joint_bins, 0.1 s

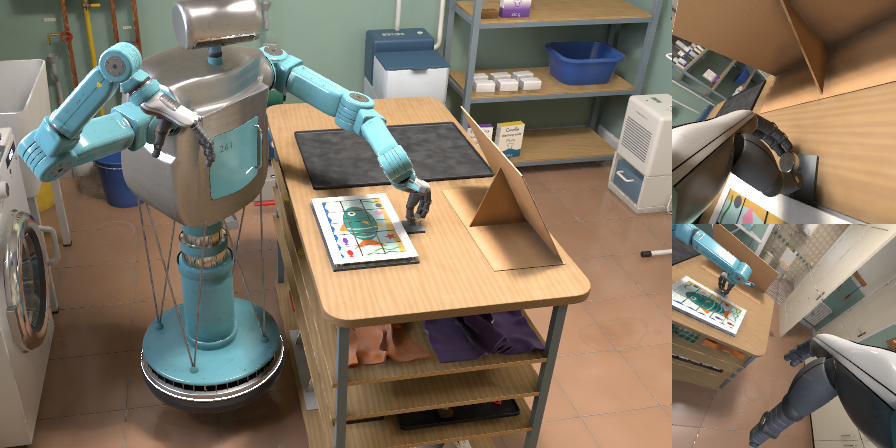R joints -2 92 65 113 110 -100 9, 360 -400 363, 0 0 -100, 92 38 0, 96, tips 15 -12 123, 21 106 124, 4 106 125. L joints 88 3 -81 46 46 -110 126, 626 167 37, 0 0 -100, -3 -100 0, 35, tips 15 -21 124, 24 -72 126, 7 -72 125. Torso joints 239. Base. Camera 1395 -1398 1050, -47 72 -52, 83 56 2

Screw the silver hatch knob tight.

128 128 128 128 128 128 128 255 128 128 128 128 128 128 128 128 128 128 128 128 128 128 128 128 90 128 127 128 128 129 128 128 129 128 128 128 128 128
